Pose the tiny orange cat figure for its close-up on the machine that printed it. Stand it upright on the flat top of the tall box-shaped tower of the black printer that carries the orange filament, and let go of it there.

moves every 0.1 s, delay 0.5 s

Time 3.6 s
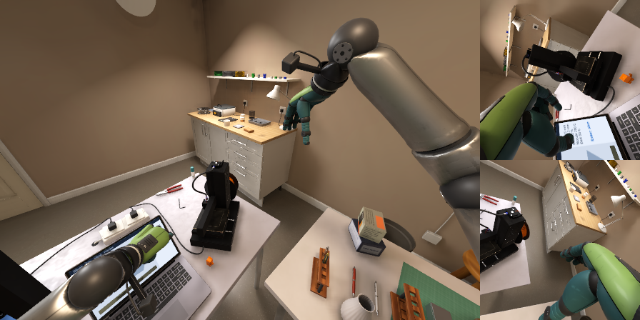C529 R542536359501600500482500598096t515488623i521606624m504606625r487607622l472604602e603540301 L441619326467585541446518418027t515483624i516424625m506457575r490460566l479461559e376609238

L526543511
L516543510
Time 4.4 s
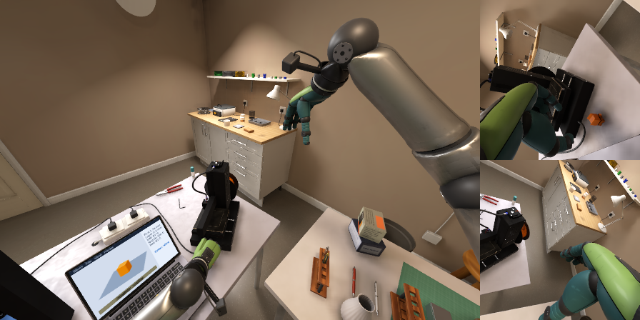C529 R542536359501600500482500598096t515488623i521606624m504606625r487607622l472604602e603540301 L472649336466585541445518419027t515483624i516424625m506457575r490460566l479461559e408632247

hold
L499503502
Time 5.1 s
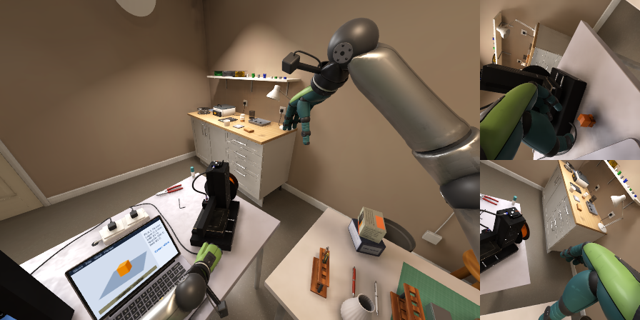C529 R542536359500600500482500598096t515488623i521606624m504606625r487607622l472604602e603540301 L472656337467585542445518419027t515483624i516424625m506457575r490460566l479461559e408633245

L498523510497497502500e508501507
L500520506498497502500e509502505
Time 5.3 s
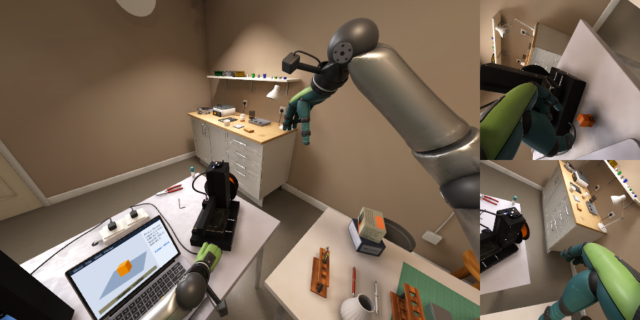C529 R542536359500600500482500598096t515488623i521606624m504606625r487607622l472604602e603540301 L471657339466585540445517418027t515483624i516424625m506457575r490460566l479461559e409633246

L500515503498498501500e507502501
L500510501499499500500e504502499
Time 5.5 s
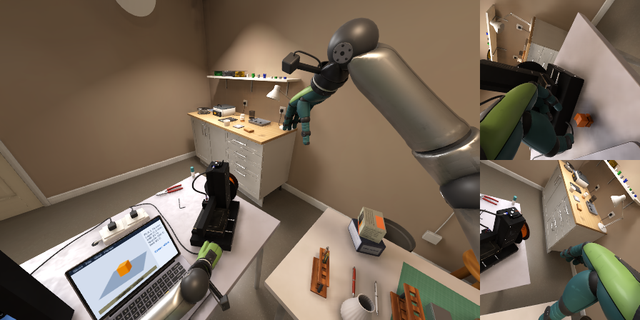C529 R542536359500600500482500598096t515488623i521606624m504606625r487607622l472604602e603540301 L471661342464585538447514416027t515483624i516424625m506457575r490460566l479461559e411633248

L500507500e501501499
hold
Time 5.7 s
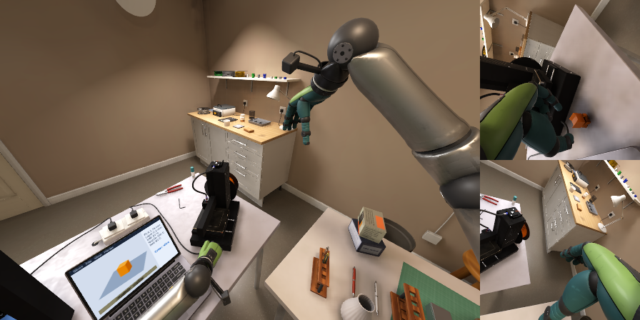C529 R542536359501600500482500598096t515488623i521606624m504606625r487607622l472604602e603540301 L470666344462586534449512415027t515483624i516424625m506457575r490460566l479461559e413634250

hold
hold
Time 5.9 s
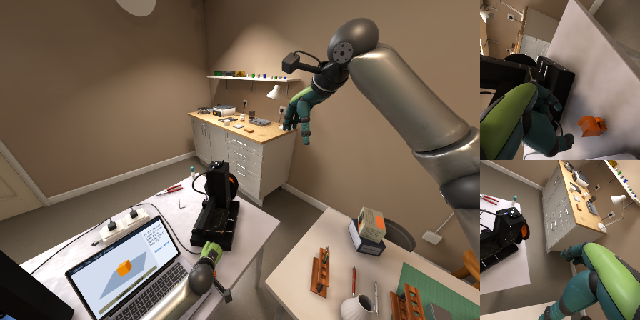C529 R542536359501600500482500598096t515488623i521606624m504606625r487607622l472604602e603540301 L470670346460586532451509413027t515483624i516424625m506457575r490460566l479461559e415634251

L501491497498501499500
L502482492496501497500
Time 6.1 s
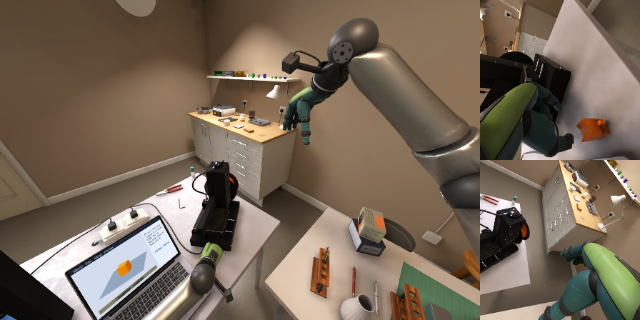C529 R542536359500600500482500598096t515488623i521606624m504606625r487607622l472604602e603540301 L470673346460586531452508413027t515483624i516424625m506457575r490460566l479461559e416635251

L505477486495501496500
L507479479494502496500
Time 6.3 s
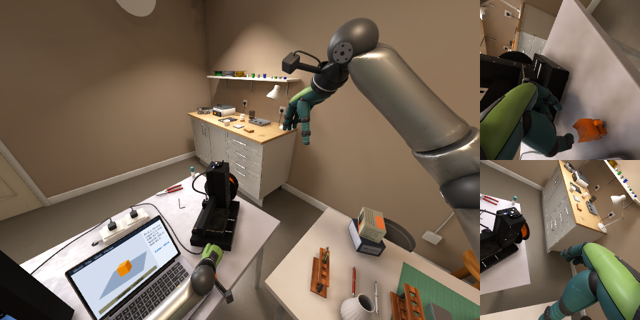C529 R542536359500600500482500598096t515488623i521606624m504606625r487607622l472604602e603540301 L470674346460586531452509413027t515483624i516424625m506457575r490460566l479461559e416635251

L509491475494502496500
L509504474494502497500
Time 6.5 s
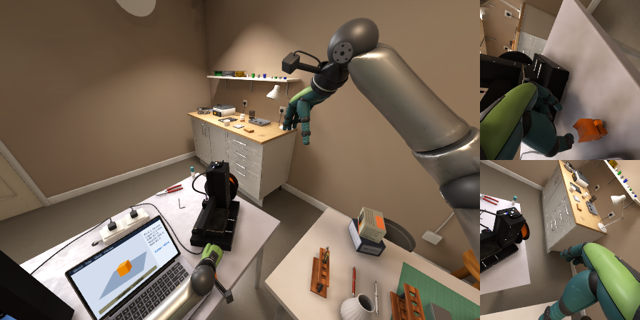C529 R542536359500600500482500598096t515488623i521606624m504606625r487607622l472604602e603540301 L470674346460586531452509413027t515483624i516424625m506457575r490460566l479461559e416635251

L506515482494501497500
L503520492495501497500
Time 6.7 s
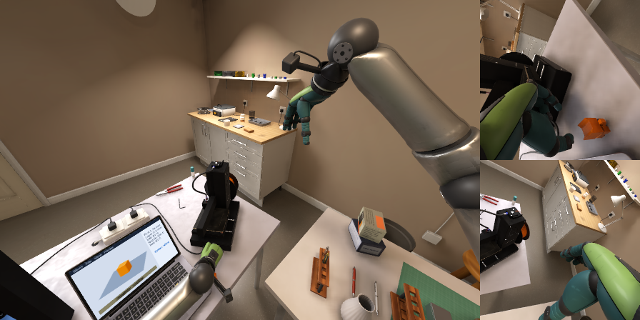C529 R542536359500600500482500598096t515488623i521606624m504606625r487607622l472604602e603540301 L470670344462588529451507413027t515483624i516424625m506457575r490460566l479461559e415634251

L501517498
L500511500
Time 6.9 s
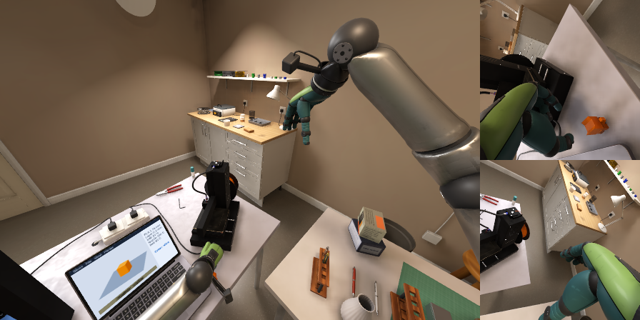C529 R542536359500600500482500598096t515488623i521606624m504606625r487607622l472604602e603540301 L472665340465590526450505414027t515483624i516424625m506457575r490460566l479461559e414634250

L500506500
hold
